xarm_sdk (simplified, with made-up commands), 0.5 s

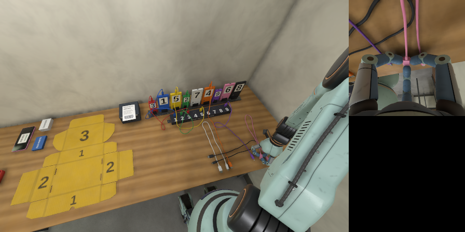R 157 -322 786, -17 6 -98, -75 -65 8, 16, tips 0 -17 132, 13 8 131, -13 8 131. Base. Camera 44 192 1509, 56 -14 -82, -24 -97 0
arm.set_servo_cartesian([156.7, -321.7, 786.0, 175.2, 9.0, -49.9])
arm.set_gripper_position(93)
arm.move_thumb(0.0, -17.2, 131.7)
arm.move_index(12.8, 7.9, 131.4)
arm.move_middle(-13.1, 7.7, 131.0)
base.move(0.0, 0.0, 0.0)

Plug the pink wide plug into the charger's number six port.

arm.set_servo_cartesian([165.1, -321.9, 871.3, 176.2, 8.3, -45.4])
arm.set_gripper_position(4)
arm.move_thumb(0.0, -14.9, 130.5)
arm.move_index(8.9, 5.3, 129.2)
arm.move_middle(-10.4, 5.6, 129.3)
base.move(0.0, 0.2, 0.0)
